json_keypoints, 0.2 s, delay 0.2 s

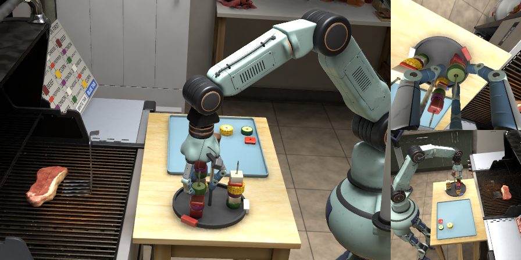R 377 387 1052, -1 -4 -100, 96 28 -2, 47, tips 0 -32 147, 27 16 147, -27 16 147. Base. Camera 18 1499 1832, 28 -83 -47, -94 -35 6
{"arm": {"points": [378.5, 391.4, 1172.1, 345.2, 377.4, 1052.9, 409.7, 396.1, 1051.6], "thumb": [0.0, -31.8, 146.8], "index": [27.2, 16.0, 146.8], "middle": [-27.1, 15.8, 146.6]}, "base": [0.0, 0.0, 0.000]}

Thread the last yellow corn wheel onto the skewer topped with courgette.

{"arm": {"points": [378.6, 391.4, 1207.7, 342.3, 376.5, 1088.5, 412.8, 397.0, 1087.1], "thumb": [0.0, -34.8, 146.8], "index": [30.2, 17.0, 146.8], "middle": [-30.1, 17.9, 146.6]}}
